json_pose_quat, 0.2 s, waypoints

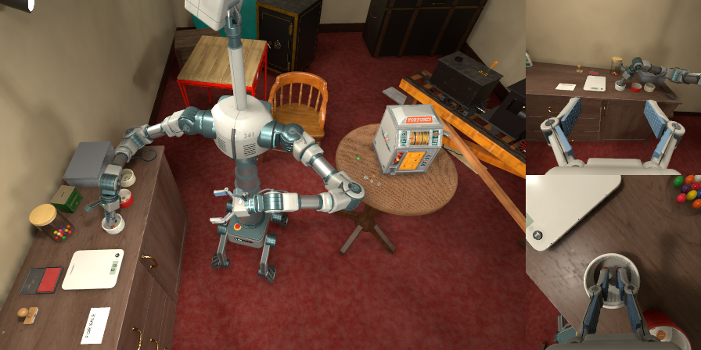R 464 -513 52, 38 -15 -91, -38 -93 0, 14. L 446 23 351, 19 -96 -20, -97 -22 9, 96. Base. Camera 963 348 1275, -60 -16 -79, -25 97 -1
{"right": {"position": [0.464, -0.513, 0.052], "rotation": [0.038, 0.959, -0.190, 0.206], "gripper": 0.014}, "left": {"position": [0.446, 0.023, 0.351], "rotation": [0.425, 0.621, -0.461, 0.471], "gripper": 0.096}, "base": [0.000, 0.000, 0.000]}

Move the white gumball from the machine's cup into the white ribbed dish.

{"right": {"position": [0.464, -0.513, 0.040], "rotation": [0.039, 0.959, -0.190, 0.207], "gripper": 0.012}, "left": {"position": [0.447, 0.023, 0.351], "rotation": [0.425, 0.621, -0.460, 0.471]}}
